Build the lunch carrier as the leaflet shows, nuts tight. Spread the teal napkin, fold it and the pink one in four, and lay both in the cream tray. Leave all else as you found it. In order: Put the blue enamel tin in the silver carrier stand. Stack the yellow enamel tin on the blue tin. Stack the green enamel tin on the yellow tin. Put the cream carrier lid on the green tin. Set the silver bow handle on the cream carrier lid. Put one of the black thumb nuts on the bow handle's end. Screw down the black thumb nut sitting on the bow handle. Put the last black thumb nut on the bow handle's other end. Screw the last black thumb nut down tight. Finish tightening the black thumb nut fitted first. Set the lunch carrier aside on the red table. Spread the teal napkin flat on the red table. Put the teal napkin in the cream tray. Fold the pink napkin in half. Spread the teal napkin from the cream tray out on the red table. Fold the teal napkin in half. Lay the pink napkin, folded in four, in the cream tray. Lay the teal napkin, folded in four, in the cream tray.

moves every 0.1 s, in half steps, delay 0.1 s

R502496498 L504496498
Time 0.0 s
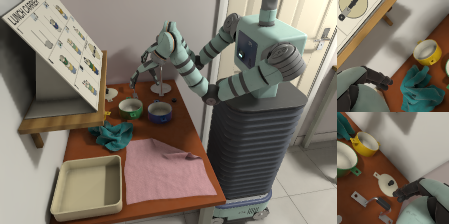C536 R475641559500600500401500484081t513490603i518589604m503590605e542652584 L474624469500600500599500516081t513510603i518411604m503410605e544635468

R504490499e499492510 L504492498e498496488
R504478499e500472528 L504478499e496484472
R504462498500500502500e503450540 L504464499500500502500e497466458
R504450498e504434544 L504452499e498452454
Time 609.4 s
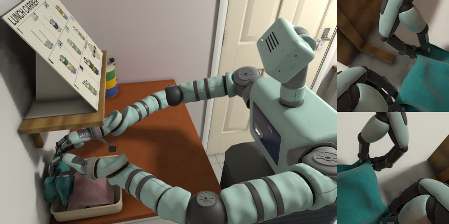C536 R407646395423562485456431442000t514532605i517546605m504541607e504636468 L412646372423562485562570466000t514465602i518450604m503456604e519621325

hold
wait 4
R512506502502500498500 L512506502499500496500
R521518503501500496500 L523518503501500494500e501500496
R529524506503500492500 L529526504503500490500
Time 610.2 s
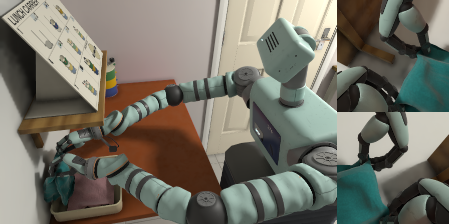C536 R408647396424563486455432442000t514532605i517546605m504541607e504636469 L413647372423563485563569465000t514465602i518450604m503456604e519621325

R535526508502500488500 L535528506502500486500
R537530507504500483500 L539530507502500484500
R539532507503500479500 L539532507503500479500
R541534507505500475500 L539534507505500475500
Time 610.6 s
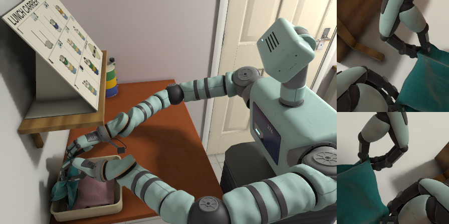C536 R415654397429570487449438441000t514532605i517546605m504541607e505638474 L420654373430570487570564467000t514465602i518450604m503456604e520621321

R541536507504500471500 L541534507504500471500
R541534509506500469500e496472513 L543534507506500469500e500482498
R541534507506500467500e495470509 L543534509506500469500
R539534507506500465500e494472503 L539532507506500467500
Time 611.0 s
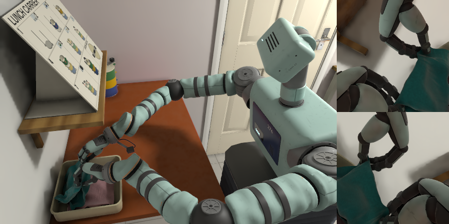C536 R424663399445583490438451439000t514532605i517546605m504541607e505634479 L429663375445583490581549469000t514465602i518450604m503456604e521618319

R535532508508500465500 L535532506505500463500
R531528506507500463500 L531530506507500463500
R531526504505500463500 L529528504507500463500
R529524504505500463500 L527526503505500463500
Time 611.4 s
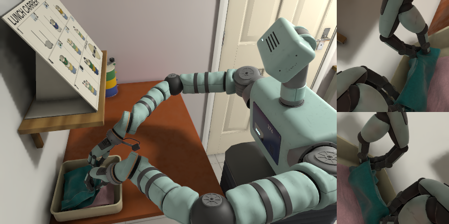C536 R432672401469595495427473437000t514532605i517546605m504541607e504629479 L437672377469595494592528471000t514465602i518450604m503456604e521614320

R525526505507500463500 L527524503505500463500
R521522503508500465500 L523522503505500463500
R519520504506500467500 L519518504506500467500
R514512502505500475500 L514512502505500475500
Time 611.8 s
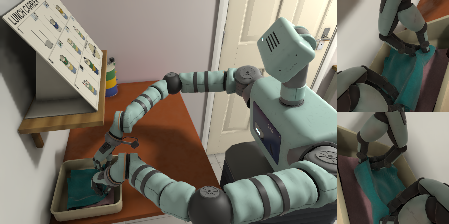C536 R438678402496600500423497436000t514532605i517546605m504541607e503626475 L443678378496600499596503472000t514465602i518450604m503456604e520613323

R510506501504500483500 L512508502504500483500
R508502501501500492500
R504498501
L504496499500500500500
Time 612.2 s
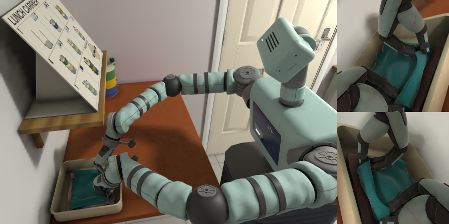C536 R440681402510600502424509436000t514532605i517545605m504541607e502627472 L445680379510600502596491472000t514465602i518450604m503456604e519615325

hold
Rm500495497
Rt500505498i500499499m499501498 Lt499502501i500498501m500497501
R504496499t499494499i500508500m499512499 Lt499510502i500493501m500490501
Rt499487500i500514500m500516500 Lt499516502i500490501m500485501
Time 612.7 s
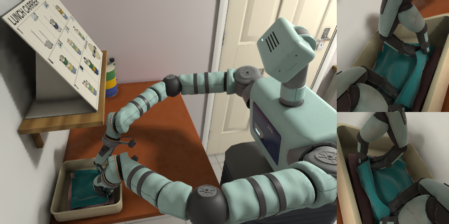C536 R440681402510600502423509436000t514532605i517546605m504541606e502627472 L445680379510600502596491472001t514466602i518450604m503455604e519615325

Rt499485500i500515500m501514499 Lm500487500
Rt500489500i500510500m501511500
Ri500504500
Rm500504500 Lt500502500
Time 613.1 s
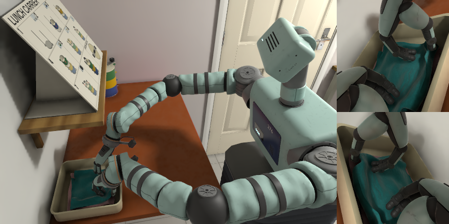C536 R440681402509600502423509436026t513519605i518560605m504557605e502627472 L445680379510600502596491472027t513480604i518440605m503441605e519615325

hold
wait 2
R502494500
L502494500
hold
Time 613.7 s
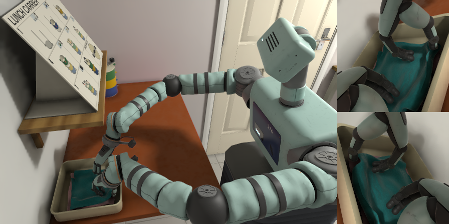C536 R440680402509600502423509436031t513518604i518561605m504561605e502627472 L445680379510600502596491472030t513482604i518440605m503440605e519615325

hold
R504494499 L504496499
R504492501 L504492499
R506482501500500502500 L506482499500500502500
